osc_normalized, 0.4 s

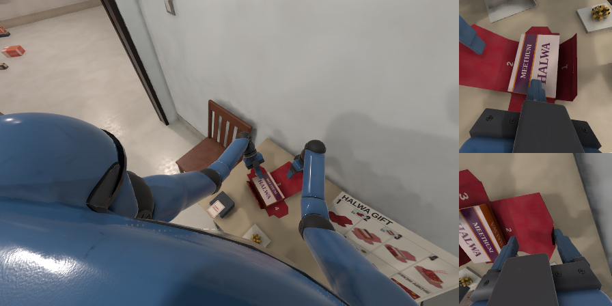R 586 -128 84, -1 1 -100, 74 -67 -1, 76. L 506 37 58, -34 -61 -72, -73 65 -21, 0. Base. Camera 92 29 866, 50 23 -84, 42 -91 0

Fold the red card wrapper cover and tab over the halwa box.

[-0.201, 0.180, 0.281, -0.090, -0.105, -0.003, -0.62, 0.000, 0.000, 0.000, 0.000, 0.000, 0.000, 1.00, 0.000, 0.000, 0.000]
